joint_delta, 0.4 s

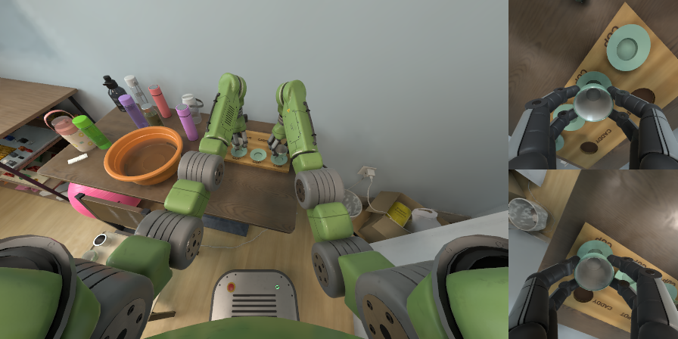R joints -9 27 60 25 120 147 20, 620 -118 841, 0 0 -100, -32 95 0, 38, tips 18 -26 147, 18 28 147, -18 28 146, -18 -26 146. L joints -12 47 32 30 124 142 -21, 664 73 840, 0 0 -100, 92 39 0, 38, tips 19 27 146, 18 -27 146, -18 -26 146, -18 27 146. Torso joints 546. Base. Head 0 53. Camera 109 0 1384, 60 0 -80, 0 -100 0

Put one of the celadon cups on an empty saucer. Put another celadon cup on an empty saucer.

R498491495511507493502485t500511497i501485496m501485496r501512497 L500498489509510487509485t500491498i500514496m500513497r500487497
